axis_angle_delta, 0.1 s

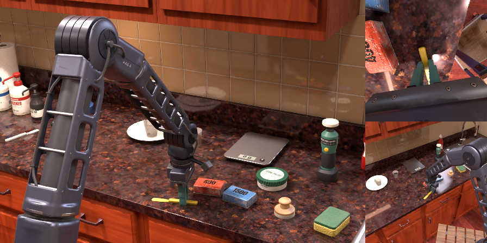R 562 382 13, 0 0 -100, -48 -88 0, 13. Camera 239 -1121 947, 20 89 -40, 97 -24 -5

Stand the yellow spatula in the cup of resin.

position: 0.0 0.1 0.1; gripper: 1.0
